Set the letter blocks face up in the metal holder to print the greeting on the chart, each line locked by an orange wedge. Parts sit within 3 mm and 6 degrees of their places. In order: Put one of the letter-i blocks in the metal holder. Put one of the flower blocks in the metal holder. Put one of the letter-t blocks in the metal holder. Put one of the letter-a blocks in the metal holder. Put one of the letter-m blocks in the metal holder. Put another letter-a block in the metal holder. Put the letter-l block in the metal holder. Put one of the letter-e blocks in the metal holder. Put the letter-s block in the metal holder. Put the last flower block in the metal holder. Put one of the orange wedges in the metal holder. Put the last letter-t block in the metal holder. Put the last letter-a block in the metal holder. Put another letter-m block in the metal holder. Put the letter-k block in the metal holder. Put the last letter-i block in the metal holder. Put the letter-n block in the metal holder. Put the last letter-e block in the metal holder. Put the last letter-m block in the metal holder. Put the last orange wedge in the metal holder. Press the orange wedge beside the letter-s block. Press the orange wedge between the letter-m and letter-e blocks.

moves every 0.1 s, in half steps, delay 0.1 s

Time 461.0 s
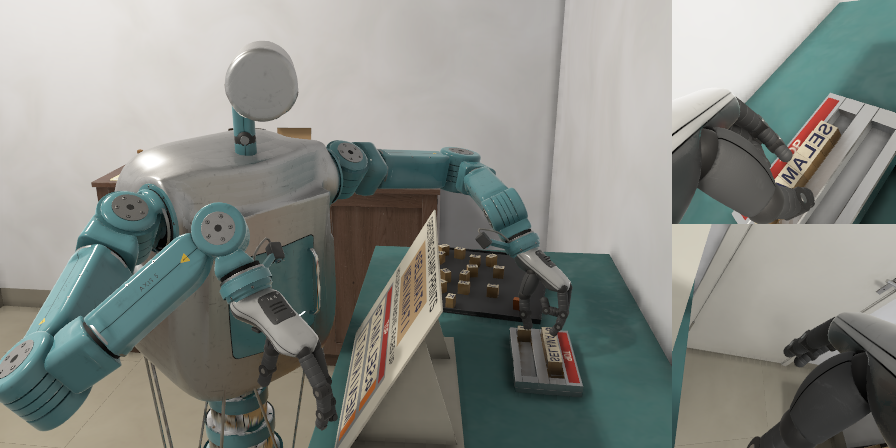C519 R489618433500600500571500429096t515488623i521606624m504606625e413609429 L595645526487597482417499556018t515476625i515430625m506457574e571596622

L493500578496560504500
L495500578498558504500
L495498576498558504500
L493500578499560506500
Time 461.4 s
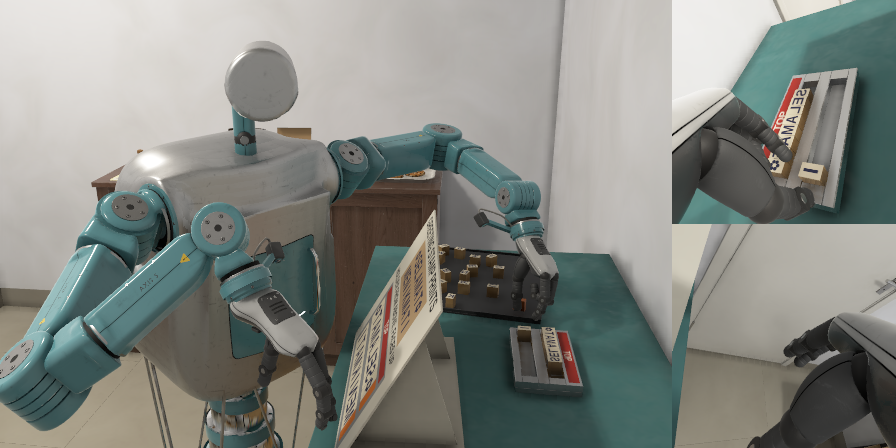C519 R489618433500600500571500429096t515488623i521606624m504606625e413609429 L593645545477597489454499589018t515476625i515430625m506456574e563586635

L493502584499566506500
L490502587499570506500
L490498589499572506500
L488498591501572506500
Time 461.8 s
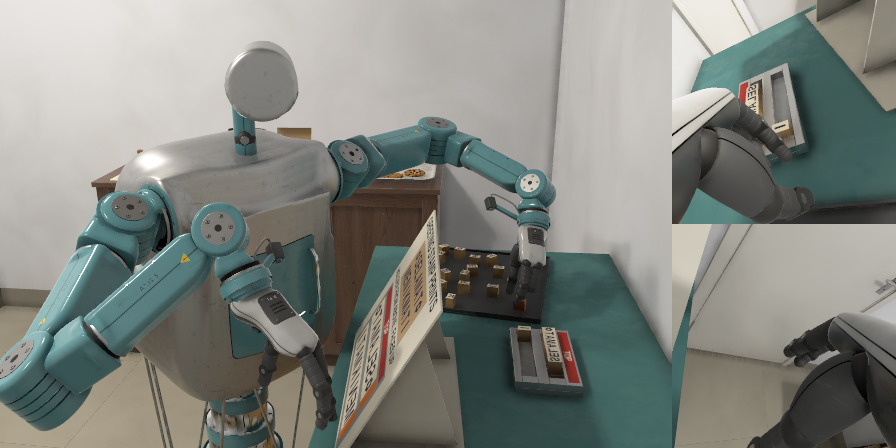C519 R489618433500600500571500429096t515488623i521606624m504606625e413609429 L591645564472596501500499600018t515476625i515430625m506456574e560582638

L488500591501574506500
L488502591503574506500
L488502591505572507500
L486500591505572507500
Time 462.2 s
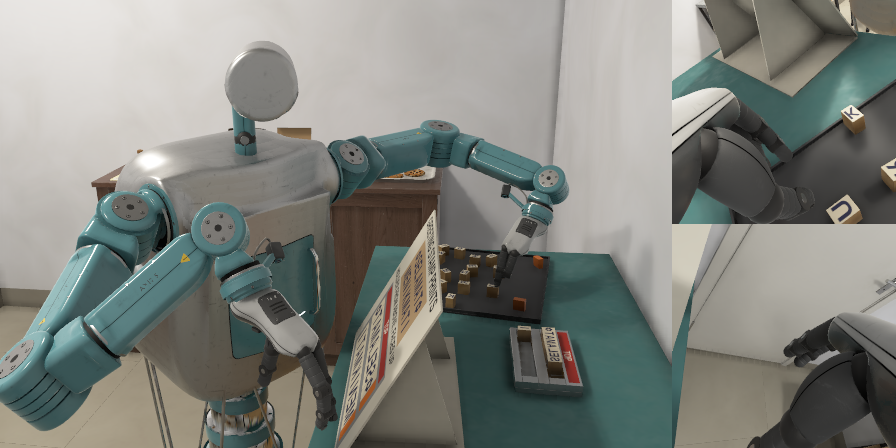C519 R489618433500600500571500429096t515488623i521606624m504606625e413609429 L589645581473595513544500590018t515476625i515430625m506456574e562584637

L486500593505572507500
L486502593506572505500
L486502593508574503500
L484500593508574503500
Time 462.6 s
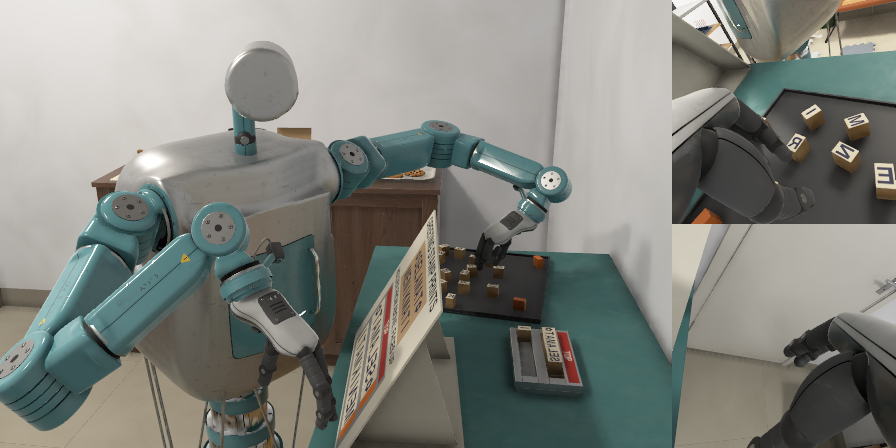C519 R489618433500600500571500429096t515488623i521606624m504606625e414609429 L586645603483594529587500550018t515476625i515430625m506456574e562584636

L484498595508572503500e480484522
L486498595508572503500e472474526
L486500593506572501500e465468529
L486500591506568501500e459456529
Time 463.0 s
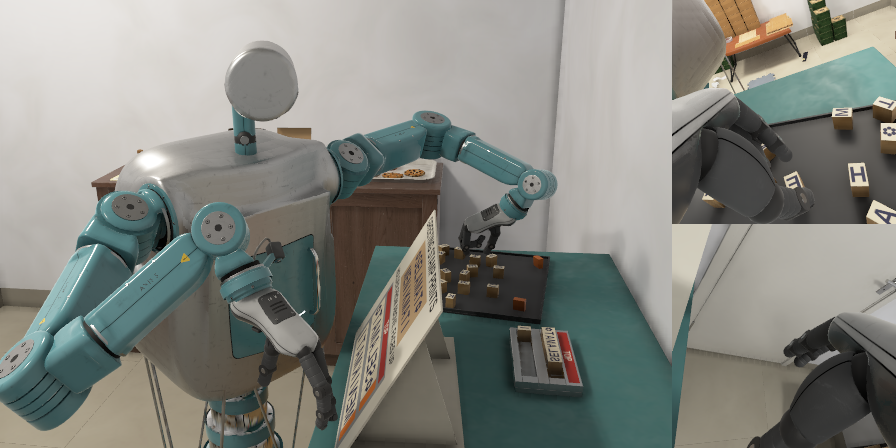C519 R489618433500600500571500429096t515488623i521606624m504606625e413608429 L584644624501593537600500499018t515476625i515430625m506456574e557580641

L487500581506560501500e460448523
L488500571506554501500
L491500559504546500500
L492502547502536500500
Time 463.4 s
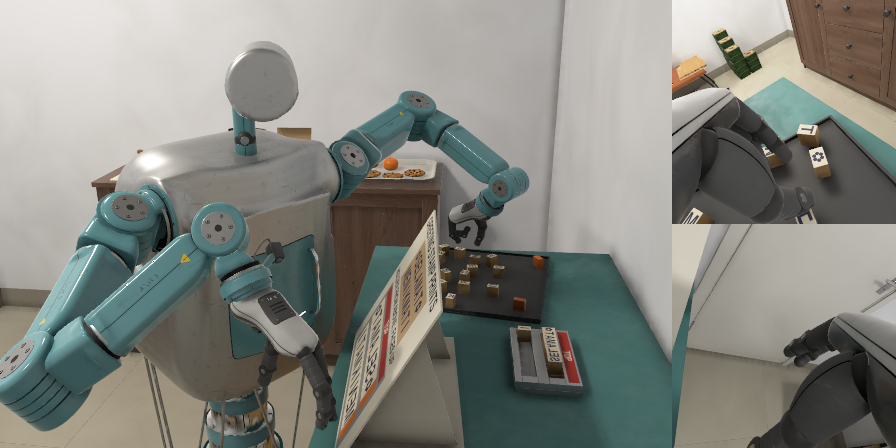C519 R489618433500600500571500429096t515488623i521606624m504606625e414609429 L582645640517592536590500457018t515476625i515430625m506456574e548569646

L495512534502524498500
L496516522502514498500
L499510510500508500500
hold
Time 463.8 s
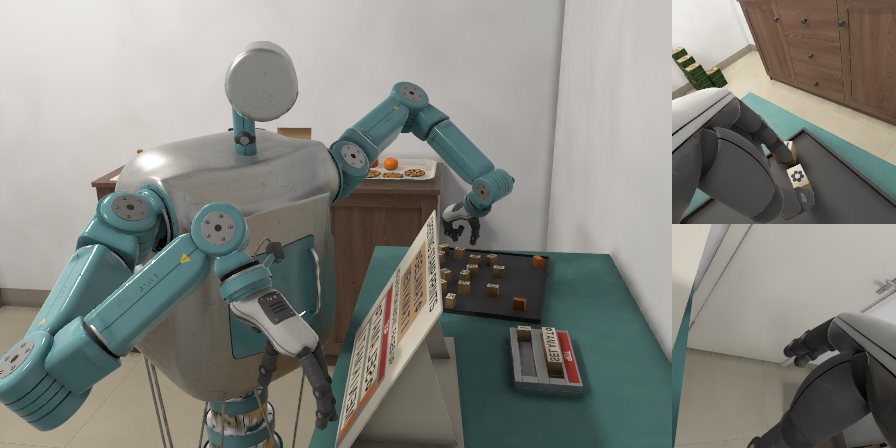C519 R489618433500600500571500429096t515488623i521606624m504606625e414609429 L581647647523591534582500443018t515476625i515430625m506456574e544564648

hold
L494508503500498500500
L489516507
L489520509
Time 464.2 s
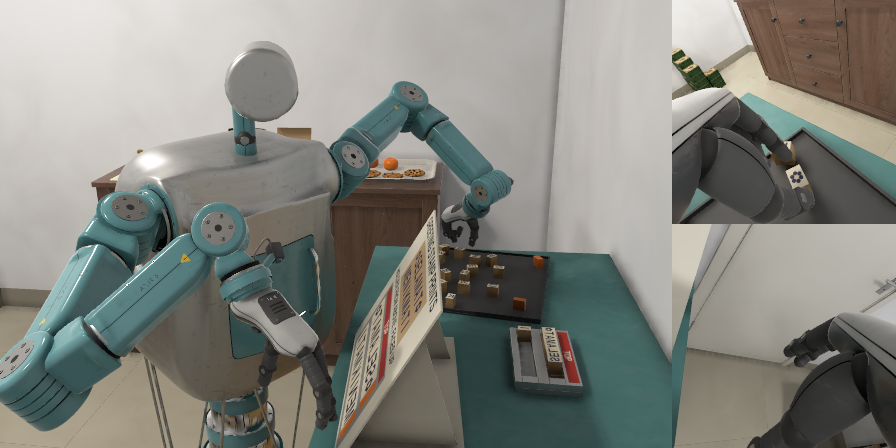C519 R489618433500600500571500429096t515488623i521606624m504606625e414609429 L580648647523591533582500443018t515476625i515430625m506456574e544564648

L493522507
L496520504
L498518500t500497500i500502500
L500512498t500494500i500504500
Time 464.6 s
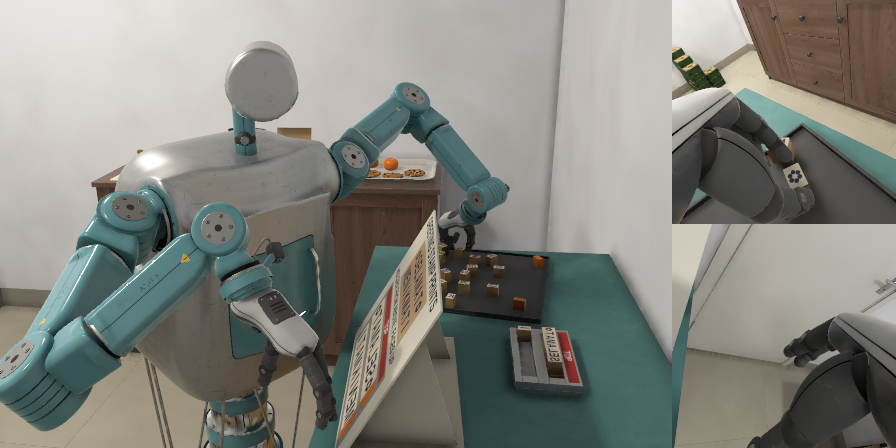C519 R489618433500600500571500429096t515488623i521606624m504606625e414609429 L579652648523591534582500443018t515476625i515430625m506456574e544565648

Li500504500
Lt500495500i500504500
Lt500495500i500505500
Lt500499500i500501500
Lt501494498i501506498m500500499
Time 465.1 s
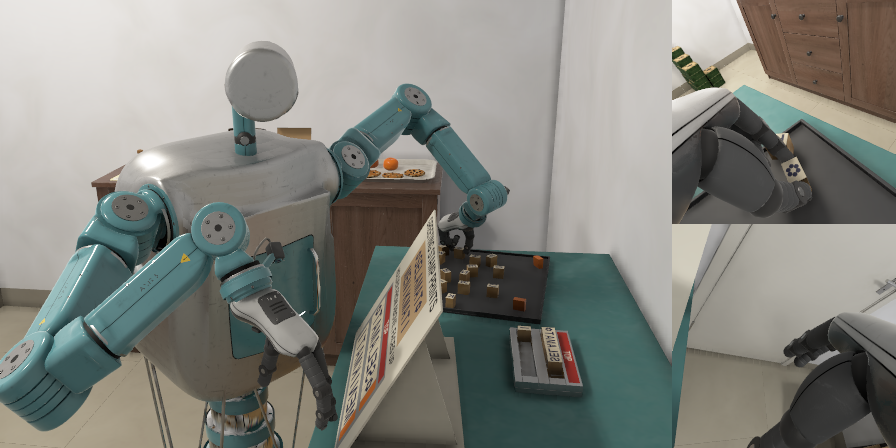C519 R489618433500600500571500429096t515488623i521606624m504606625e414609429 L579654648523591533582500443010t515470625i515434626m506456574e545566647

Lt501488496i502511496m500500497
Lt501484495i502515496
Li502514496m500500497
Lm500500497
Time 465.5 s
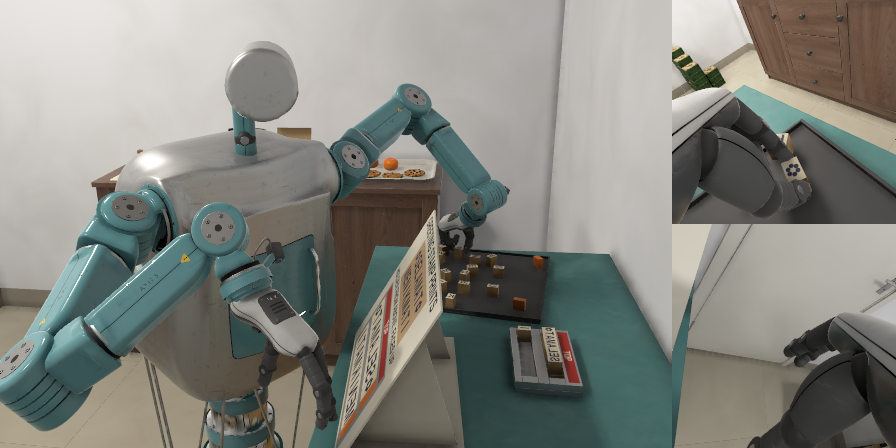C519 R489618433500600500571500429096t515488623i521606624m504606625e414609429 L579653648523591533582500443009t515469624i515435625m506456572e545566648

Lm500500497
Lm500500497
L500498500
L500492500m500500497
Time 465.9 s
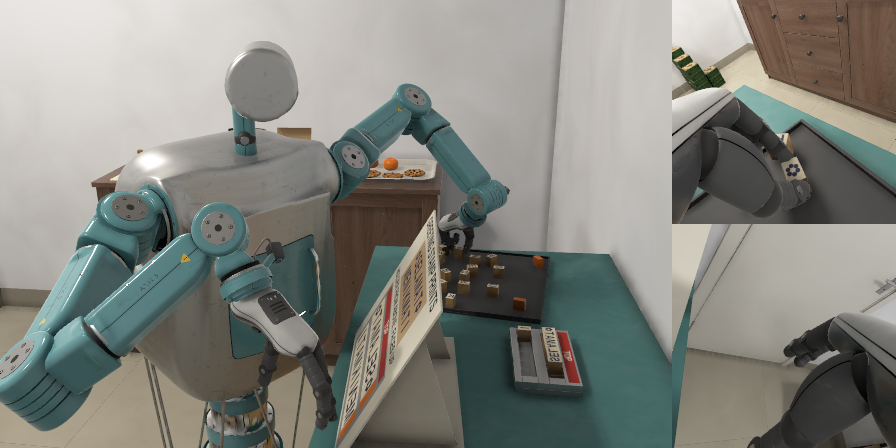C519 R489618433500600500571500429096t515488623i521606624m504606625e414609429 L579653648523591533582500443008t515469624i515435625m507456568e545566648

L500482500
L500464500
L500450498500498498500t502485496m500500497
L501450484500488498500
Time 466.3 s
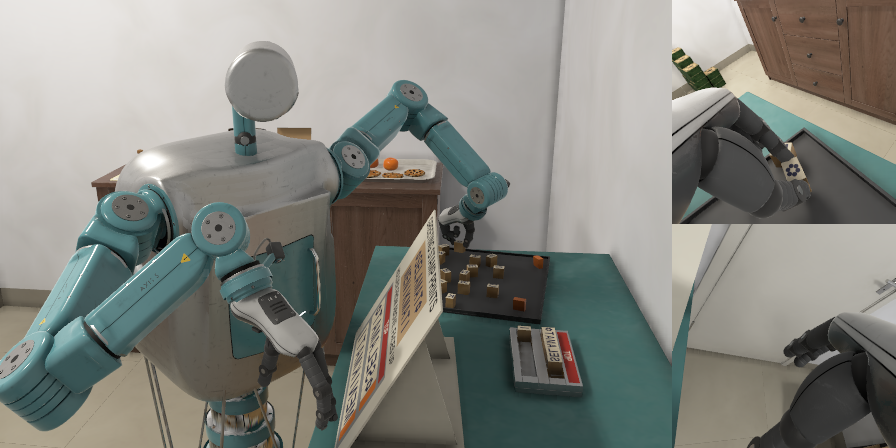C519 R489618433500600500571500429096t515488623i521606624m504606625e414609429 L579648648523591534582500443008t515469624i515435625m507456566e543564648

L505460470498478498500
L508476457498470496500m500499498
L509486449499462494500e529516489
L512492433497452492500e540516479
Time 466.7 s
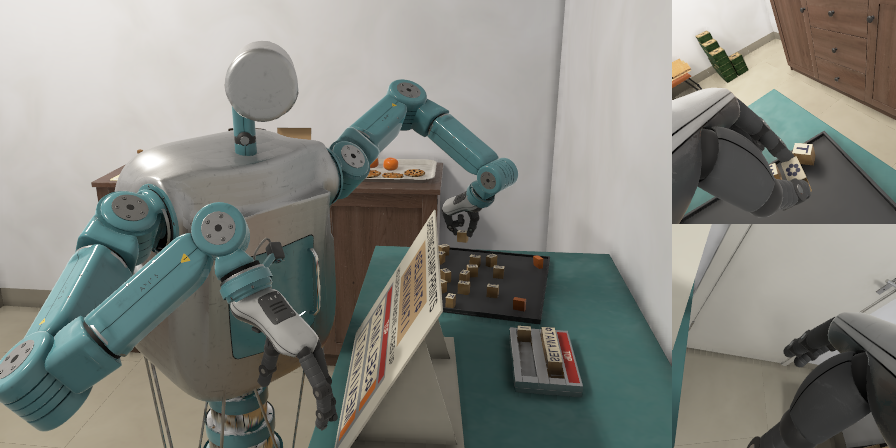C519 R489618433500600500571500429096t515488623i521606624m504606625e414609429 L580640641520591536591497458009t515469624i515435625m507455563e543563648

L513492419497442492500e546522474
L514492407499434490500e547526472
L515492401499430488500
L515490401501430488500
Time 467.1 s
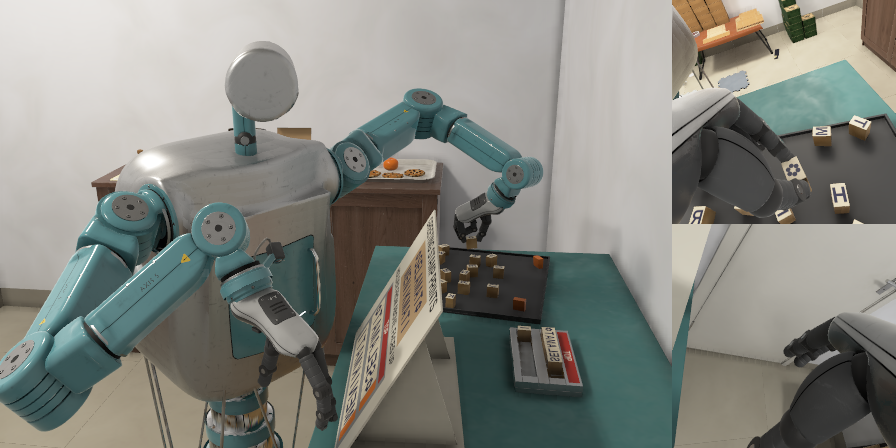C519 R489618433500600500571500429096t515488623i521606624m504606625e414609429 L582638623509590542599490501009t515469624i515435625m507455562e552568643

L517490401501428488500
L517490399503428488500
L517490399505428488500
L517492401507428491500
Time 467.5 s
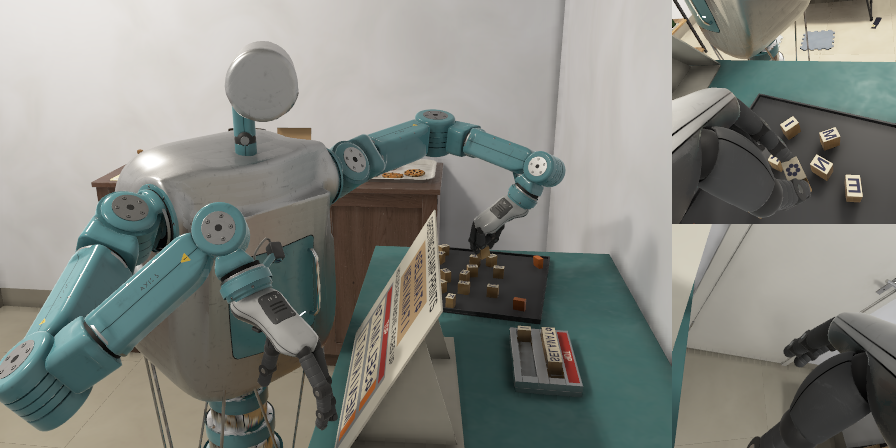C519 R489618433500600500571500429096t515488623i521606624m504606625e414609429 L585636602493589544584481551009t515469624i515435625m507455562e560578638

L517494401505426492500
L517496401503426494500
L519500401502426496500
L519504401498428498500
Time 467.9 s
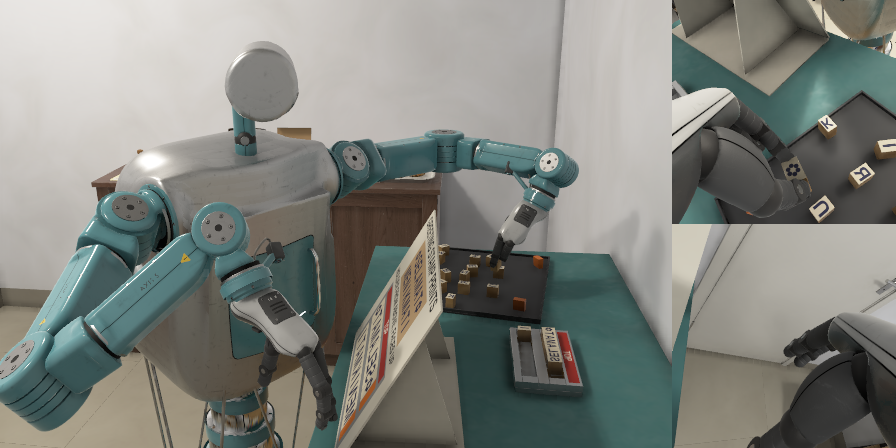C519 R489618433500600500571500429096t515488623i521606624m504606625e414609429 L587634581474588539545475586009t515469624i515435625m507455562e565587633

L519506403494428499500
L516506405492426499500
L516508405492426497500
L514510405490426495500
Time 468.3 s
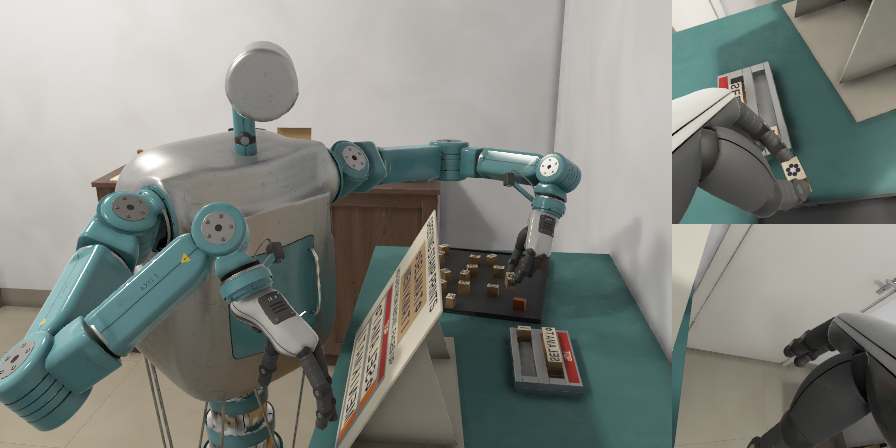C519 R489618433500600500571500429096t515488623i521606624m504606625e414609429 L590635559458589518495478597009t515469624i515435625m507455562e567592629

L512512405488428495500
L512514407489428493500
L512514407489428491500
L510512407489428489500
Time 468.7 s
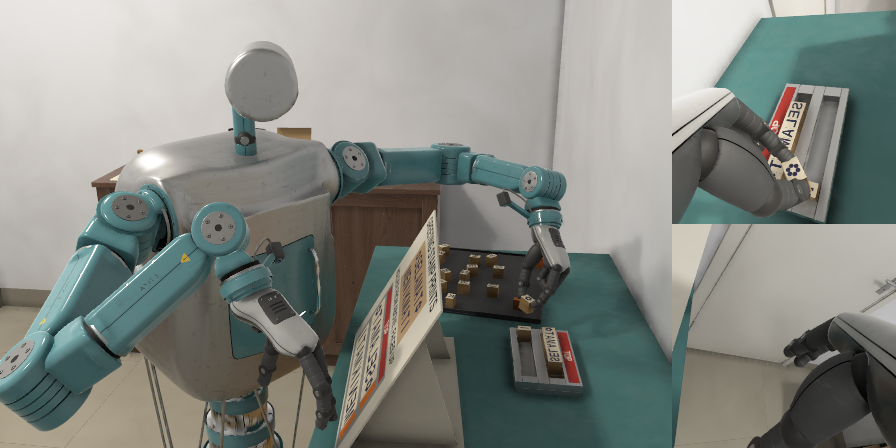C519 R489618433500600500571500429096t515488623i521606624m504606625e414609429 L593638538458590489445485582009t515469624i515435625m507455562e568594628

L506512404491428487500
L506510406493430487500e524552434
L508508412493436487500e521560418
L506508428493448487500e513560419
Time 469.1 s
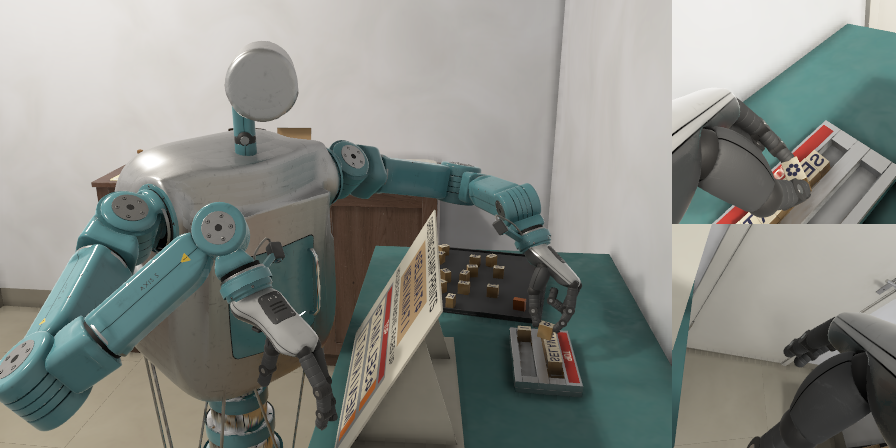C519 R489618433500600500571500429096t515488623i521606624m504606625e414609429 L595640518476591467411493545009t515469624i515435625m507455562e571603619

L503512446497460490500e508548428
L501516464499472492500
L502520476499482494500
L501516488500492496500
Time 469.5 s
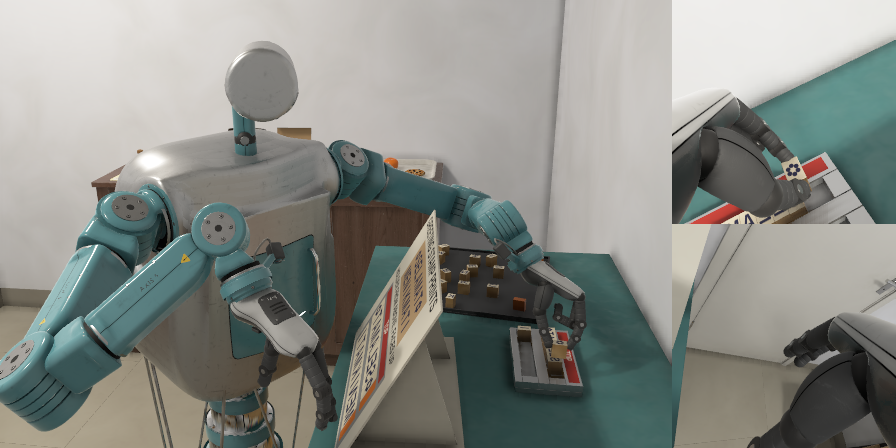C519 R489618433500600500571500429096t515488623i521606624m504606625e414609429 L597643507491591460402499519009t515469624i515435625m507455562e573613604

hold
hold
hold
L496506500
L492514501
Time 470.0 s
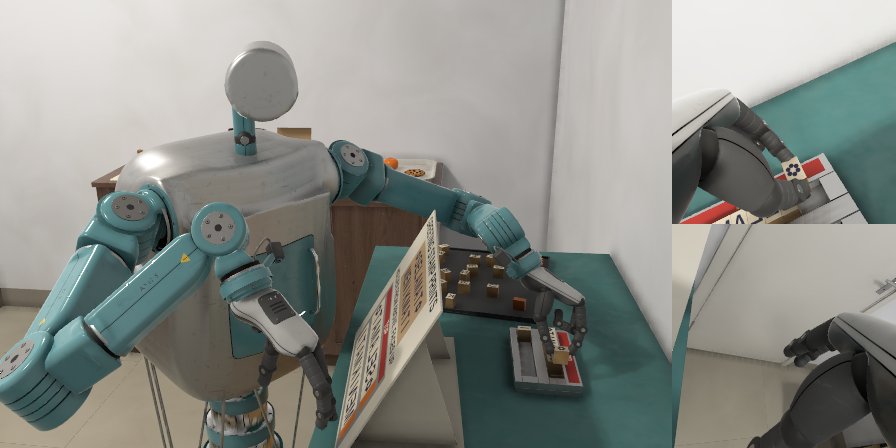C519 R489618433500600500571500429096t515488623i521606624m504606625e414609429 L597645506493592460402500517009t515469624i515435625m507455562e573615602

L492520501
L498522500
L500524500
L500522502
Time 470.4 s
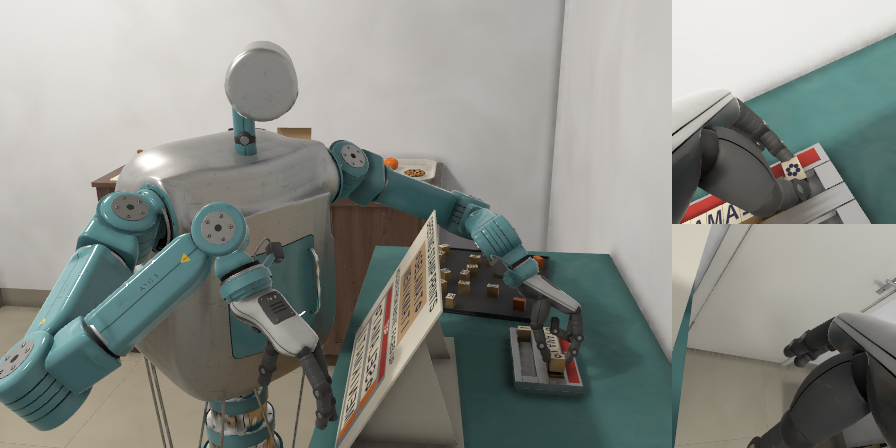C519 R489618433500600500571500429096t515488623i521606624m504606625e414609429 L596649506493592461402500518009t515469624i515435625m507455562e572617602

L500518504
L502514504t502489497i502511497
Lt501496499i501504499
Lt500501500i500499500
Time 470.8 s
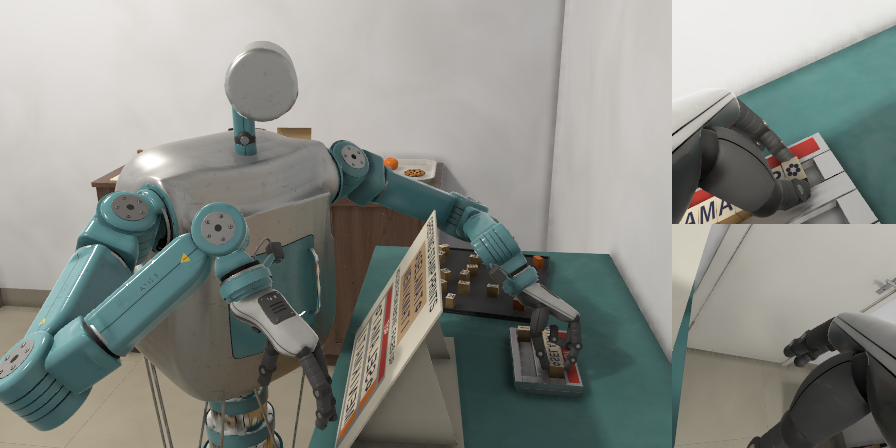C519 R489618433500600500571500429096t515488623i521606624m504606625e414609429 L596653507493592461402500518009t516469624i516435625m507455562e571618603

hold
Lt500502500i500498500
Lt500502500i500498500
Lt500504500i500496500
Li500497500
Lt500503500i500499500
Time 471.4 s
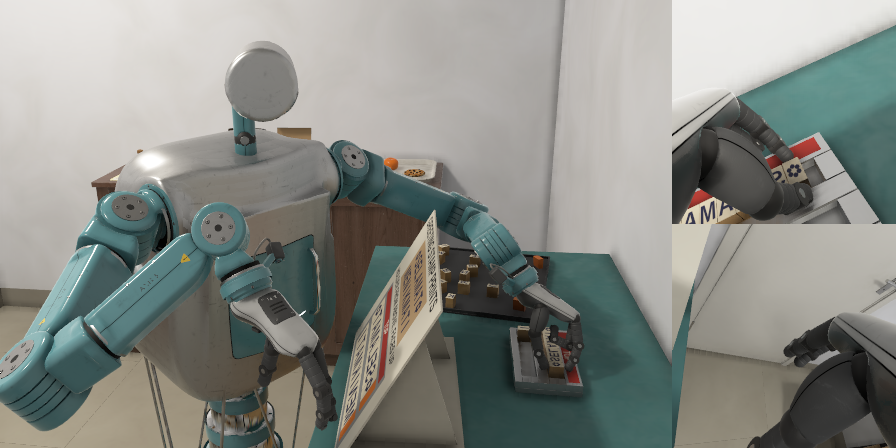C519 R489618433500600500571500429096t515488623i521606624m504606625e414609429 L596653507493592461402500518015t515473625i516431625m507455562e571618603

Li500501500
hold
Lt500499500
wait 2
L500492500
L500482502t500502500m500501503
L499470508500502500500i500499500m500501507
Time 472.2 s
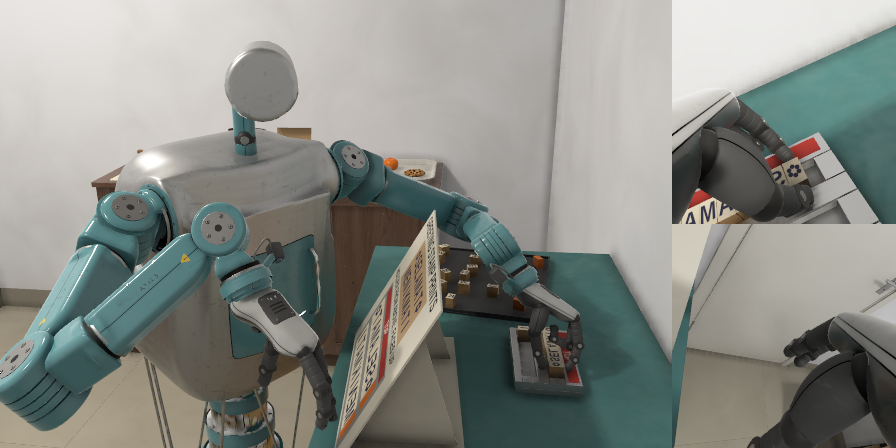C519 R489618433500600500571500429096t515488623i521606624m504606625e414609429 L596652507493592461402500518016t515474625i516431625m507455562e572618603

L500464518502504500500m500501508
L501472536506506499500m500501507
L499484554510506499500m500500505
L500492572514510497500m500500503
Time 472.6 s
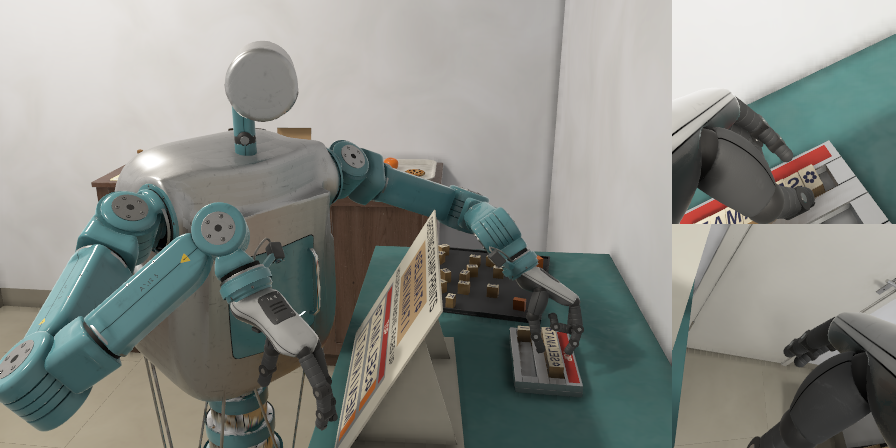C519 R489618433500600500571500429096t515488623i521606624m504606625e414609429 L596646511493592462402500520018t515476625i516431625m507457570e572614607

L501496584516512497500m500500502
L499498602518514496500
L497500620521516494500
L497500628521518494500
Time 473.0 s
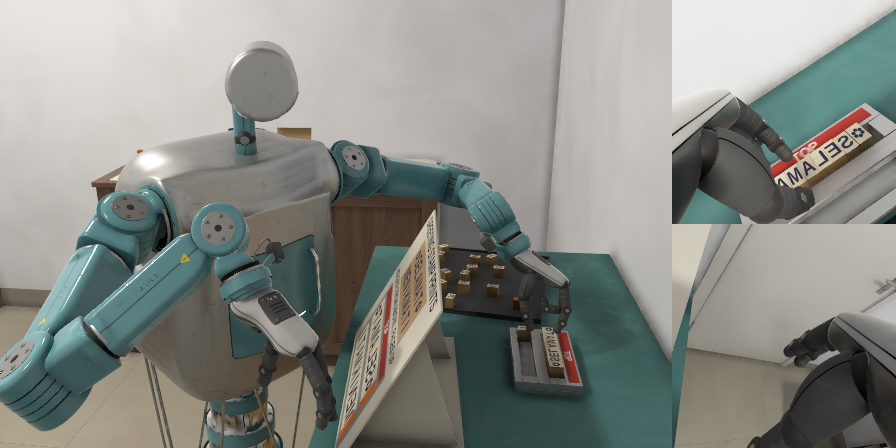C519 R489618433500600500571500429096t515488623i521606624m504606625e413609429 L596645529493596474404500528018t515476625i516430625m507457573e570602623

L499498626523518494500m499500501
L499498620521516494500e437374557
L498500612519514494500
L498500592517512493500
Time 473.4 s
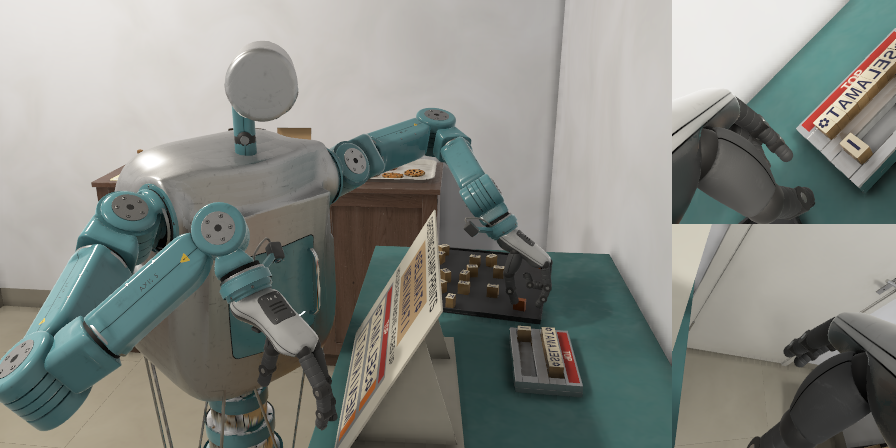C519 R489618433500600500571500429096t515488623i521606624m504606625e413609429 L595645557496599490408500540017t515476625i516430625m506457574e558575640

L498504568512510495500
L500512544508506497500
L501518530i499500500
L501512516502502498500
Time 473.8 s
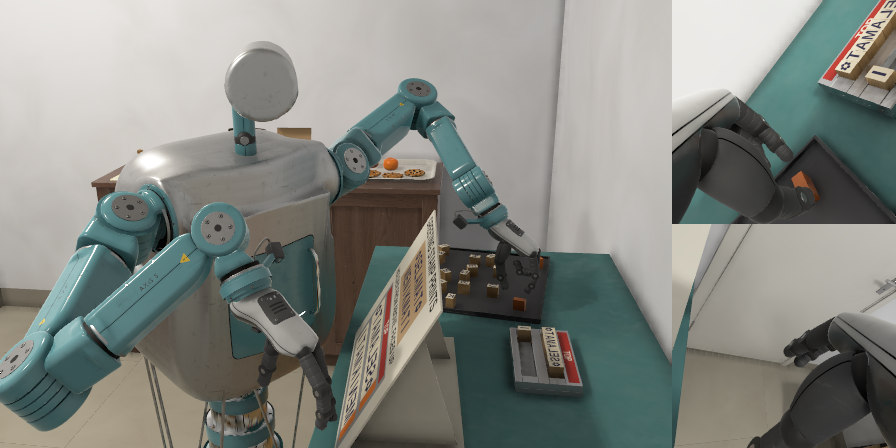C519 R489618433500600500571500429096t515488623i521606624m504606625e414609429 L595646573499600499412500547017t515476625i516430625m506457574e549562643

hold
hold
hold
L506508497
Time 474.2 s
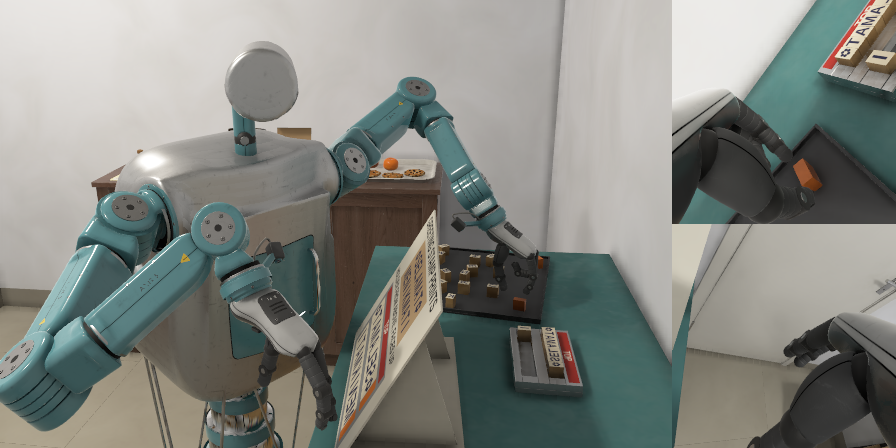C519 R489618433500600500571500429096t515488623i521606624m504606625e414609429 L595647575500600500412500548018t515476625i515430625m506457574e548561644

L513516493502500502500
L513520493502502502500
L510522495
L504520496
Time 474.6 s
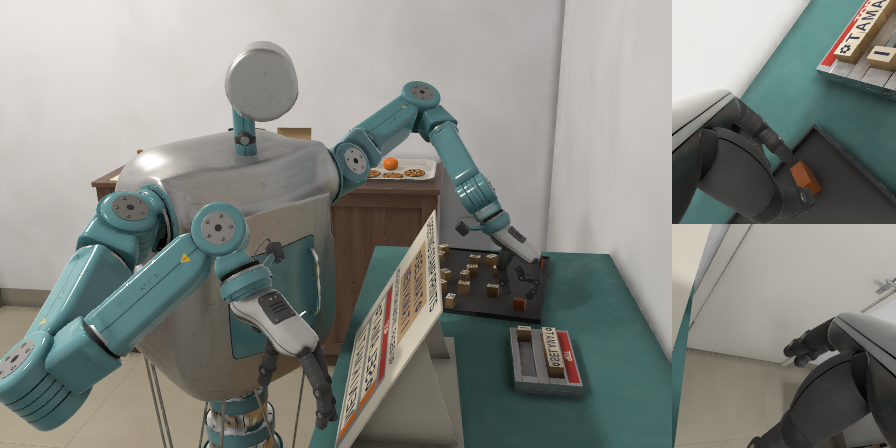C519 R489618433500600500571500429096t515488623i521606624m504606625e414609429 L597650574499600501412499548018t515476625i515430625m506457574e551564643

L502518500t500497500i500503500
Lt500494500i500505500
L500504500
Lt500495500i500505500
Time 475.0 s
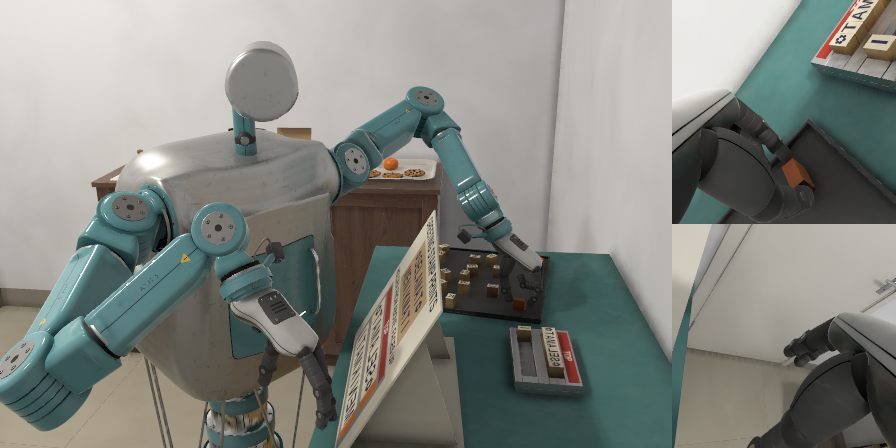C519 R489618433500600500571500429096t515488623i521606624m504606625e414609429 L598654573499600501412499548014t515474625i515432625m506457574e552567642

Lt500495500i500505500
Lt500497499i500503499
Lt500492497i501509497m500499498
Lt501486495i502514495m501500497
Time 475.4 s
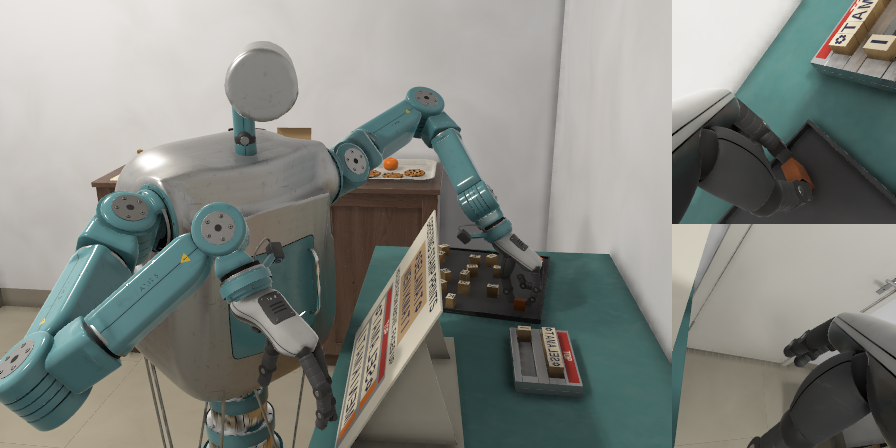C519 R489618433500600500571500429096t515488623i521606624m504606625e414609429 L598654573499600501412499548010t515471625i515435626m506457574e553567642

Lt501485495i502515495
Lt501485496m500500497
Lm500500497
Lm500500497
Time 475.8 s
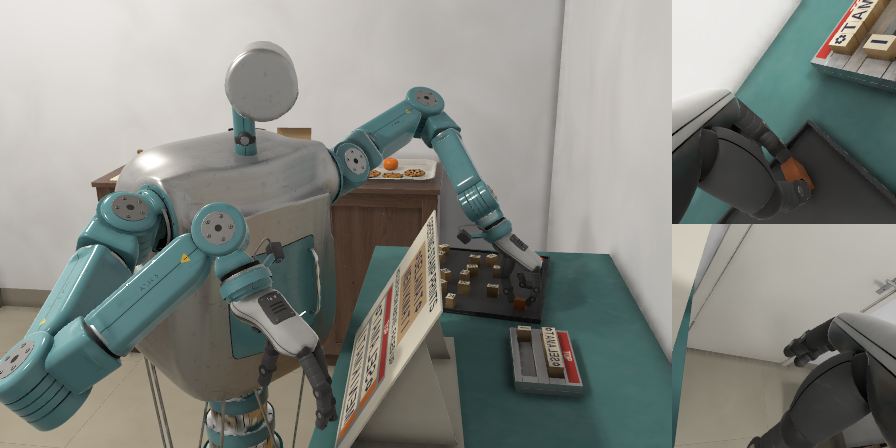C519 R489618433500600500571500429096t515488623i521606624m504606625e414609429 L598654573499600501412499548008t515470624i515436625m506456571e553567642

Lm500500497
hold
L500492500m500500497
L500480500
L500464500m500500497
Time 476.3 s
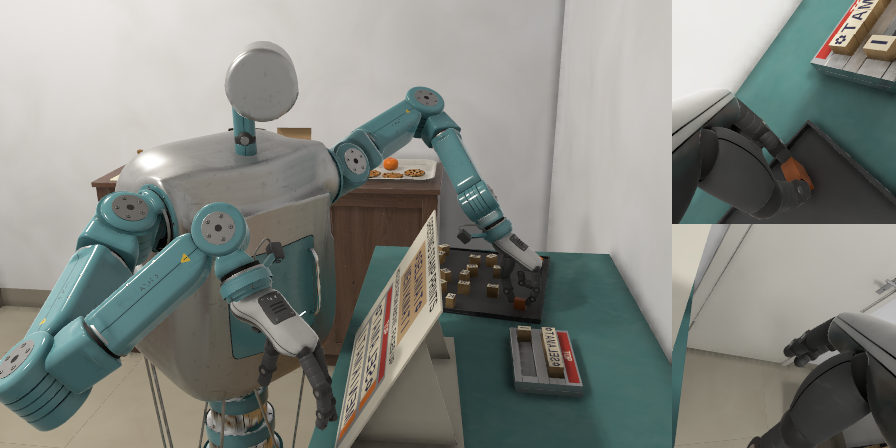C519 R489618433500600500571500429096t515488623i521606624m504606625e414609429 L598653573499600501412499548008t515470624i515436625m507456567e552566642

L500452496
L500452480500498500500
L499462464500496500500m500499498
L499478448500494500500
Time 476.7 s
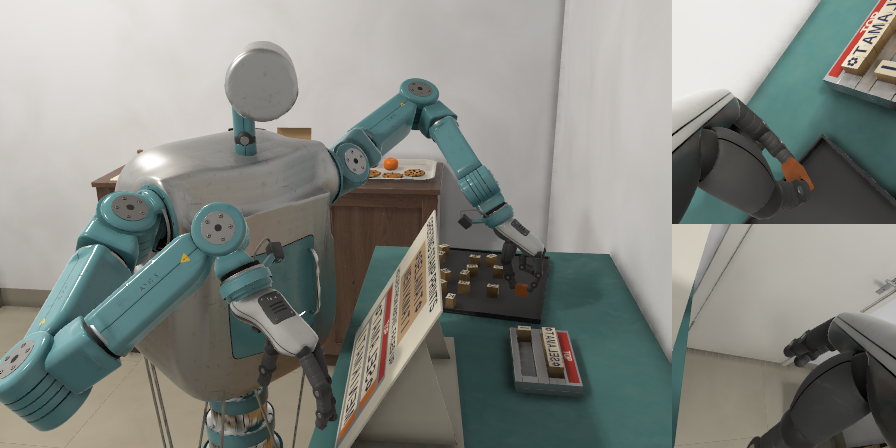C519 R489618433500600500571500429096t515488623i521606624m504606625e414609429 L598644572499600501412499548008t515470624i515436625m507456564e550562642

L500490436500492500500
L499500416500488500500
L499502398500486500500
L498502385500484500500e571674400
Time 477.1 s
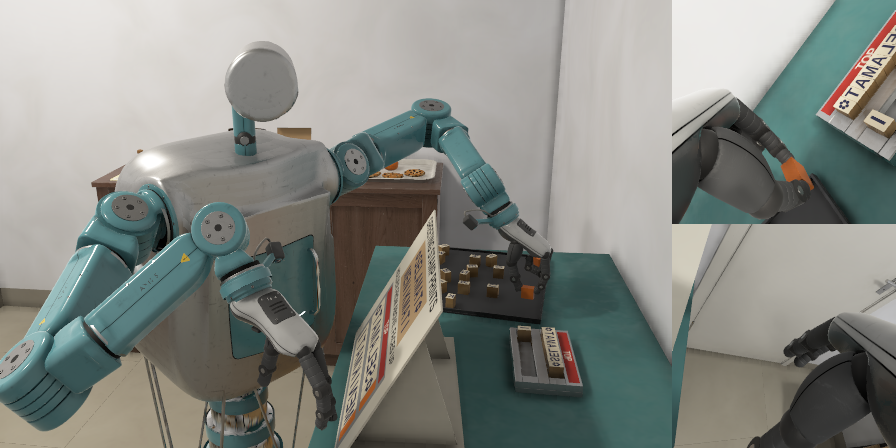C519 R489618433500600500571500429096t515488623i521606624m504606625e414609429 L597641558499600501409499542009t515470624i515436625m507455563e560576638

L497500379500484500500e560650365
L493500369500484498500e548614344
L493502369502484498500
L495500375502484498500
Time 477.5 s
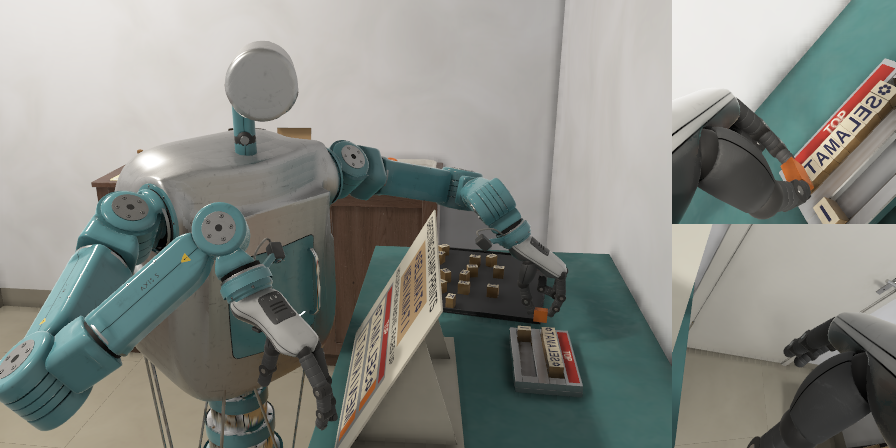C519 R489618433500600500571500429096t515488623i521606624m504606625e414609429 L597642532498600500405498531009t515470624i515436625m507455563e573608612

L494500385500486500500
L494504405500488500500
L496508429500490498500
L498514454
